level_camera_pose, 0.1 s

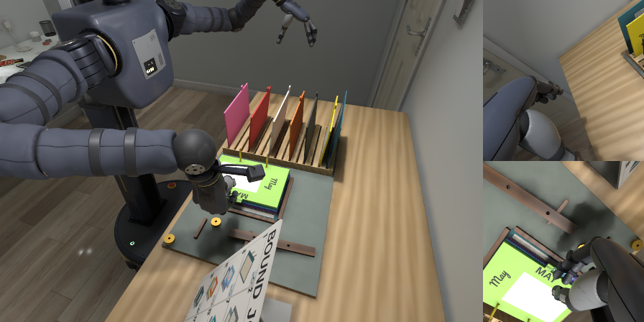R -32 469 442, 28 54 80, -18 84 -51, 7, tips 15 36 125, 24 58 126, 6 58 125, -10 40 65, -21 39 60. L 189 329 1038, 0 100 0, -96 0 29, 96, tips 15 12 123, 21 -106 124, 4 -106 125, -12 -107 122, -28 -104 102. Base. Camera 578, -1 65 76, 100 2 0
R492617361528554580482584449007t500500500i500500500m500500500r500500500l500500500 L547582509500600500404500529096t500500500i500500500m500500500r500500500l500500500 B500500500

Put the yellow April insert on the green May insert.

R493615364522558578486582444007i500501500
